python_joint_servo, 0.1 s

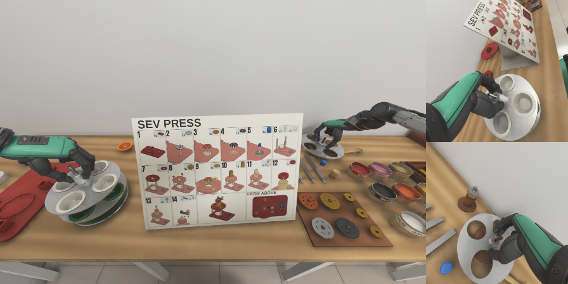R joints 89 63 -88 59 105 -49 -26, 625 -481 39, 0 0 -100, 97 26 0, 39, tips 15 20 124, 24 74 126, 6 74 125, -10 40 66, -21 39 60. L joints 57 109 -51 120 128 -57 -50, 376 354 131, 0 0 -100, -57 82 0, 16, tips 15 -32 124, 23 -62 125, 6 -64 125, -10 -43 56, -22 -42 51. Torso joints 235. Base. Head 0 32. Camera 148 0 437, 77 0 -64, 0 -100 0
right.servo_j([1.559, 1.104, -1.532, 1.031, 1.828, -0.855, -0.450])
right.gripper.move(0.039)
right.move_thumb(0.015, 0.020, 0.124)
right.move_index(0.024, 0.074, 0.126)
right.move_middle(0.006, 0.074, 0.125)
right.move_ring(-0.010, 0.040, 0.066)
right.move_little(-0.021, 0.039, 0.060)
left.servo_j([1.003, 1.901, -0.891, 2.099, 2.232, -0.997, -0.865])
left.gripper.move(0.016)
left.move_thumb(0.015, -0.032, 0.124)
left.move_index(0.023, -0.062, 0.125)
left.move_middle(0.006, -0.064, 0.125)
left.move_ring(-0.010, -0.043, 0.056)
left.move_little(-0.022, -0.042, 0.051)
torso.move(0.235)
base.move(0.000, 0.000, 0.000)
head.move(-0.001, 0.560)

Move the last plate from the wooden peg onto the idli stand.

right.gripper.move(0.026)
right.move_thumb(0.015, 0.029, 0.124)
right.move_index(0.024, 0.064, 0.126)
right.move_middle(0.006, 0.065, 0.125)
left.servo_j([1.001, 1.908, -0.892, 2.106, 2.227, -0.984, -0.848])
left.gripper.move(0.002)
left.move_thumb(0.015, -0.040, 0.122)
left.move_index(0.023, -0.059, 0.124)
left.move_middle(0.006, -0.060, 0.123)
left.move_little(-0.021, -0.041, 0.051)
